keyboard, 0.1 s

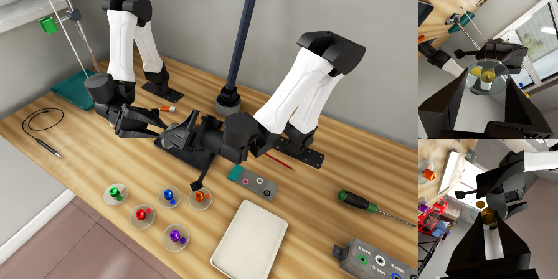R -120 457 401, 84 0 -54, 36 -74 57, 24. L -103 456 384, -84 0 54, -36 -75 -56, 69. Camera 634, 0 77 64, 100 1 0

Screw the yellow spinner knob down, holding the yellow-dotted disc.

R> r1 i10 l7 x10 L> a1 r1 k10 j7 x10
